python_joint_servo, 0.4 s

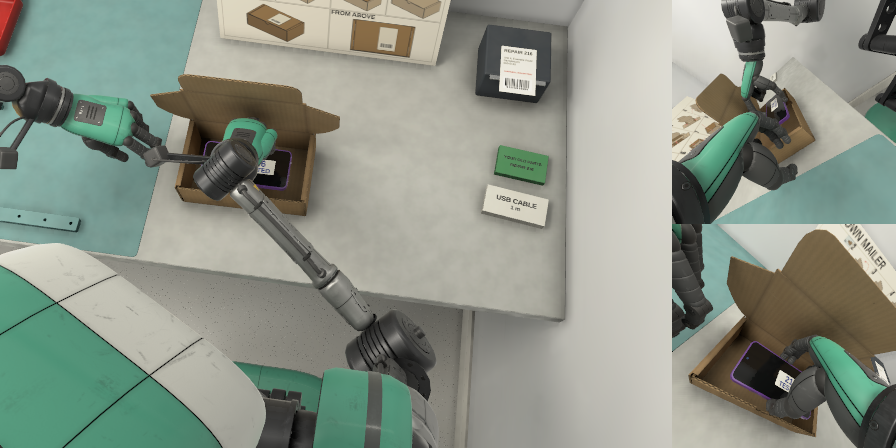R joints 32 9 -49 103 0 -90 49, 477 19 889, 0 0 -100, 100 0 0, 65, tips 15 7 125, 23 87 126, 7 87 125, -10 42 56, -22 41 51. L joints 26 40 -19 92 90 -84 -71, 456 193 902, 3 -20 -98, -3 98 -20, 32, tips 15 -23 124, 24 -70 125, 6 -70 125, -10 -40 66, -22 -39 60. Torso joints 306. Base. Camera 49 -169 1829, 34 2 -94, 14 -99 3
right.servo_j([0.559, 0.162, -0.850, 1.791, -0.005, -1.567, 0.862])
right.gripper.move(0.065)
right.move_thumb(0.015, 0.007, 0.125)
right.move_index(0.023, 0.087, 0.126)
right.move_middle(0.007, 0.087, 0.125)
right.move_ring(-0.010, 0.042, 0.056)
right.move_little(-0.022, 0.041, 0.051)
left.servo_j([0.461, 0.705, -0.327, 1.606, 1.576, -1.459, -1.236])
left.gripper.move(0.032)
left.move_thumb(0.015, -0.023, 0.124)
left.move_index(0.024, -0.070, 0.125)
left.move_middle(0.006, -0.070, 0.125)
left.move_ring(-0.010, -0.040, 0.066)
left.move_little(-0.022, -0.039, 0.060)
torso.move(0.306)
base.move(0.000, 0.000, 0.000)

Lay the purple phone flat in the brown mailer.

right.servo_j([0.526, 0.158, -0.868, 1.650, -0.038, -1.407, 0.885])
right.gripper.move(0.050)
right.move_thumb(0.016, 0.030, 0.123)
right.move_index(0.023, 0.074, 0.125)
right.move_middle(0.007, 0.076, 0.124)
right.move_ring(-0.010, 0.041, 0.057)
right.move_little(-0.021, 0.040, 0.052)
left.servo_j([0.460, 0.705, -0.327, 1.607, 1.576, -1.459, -1.236])
left.move_index(0.023, -0.070, 0.125)
left.move_middle(0.007, -0.070, 0.126)
left.move_little(-0.021, -0.039, 0.060)
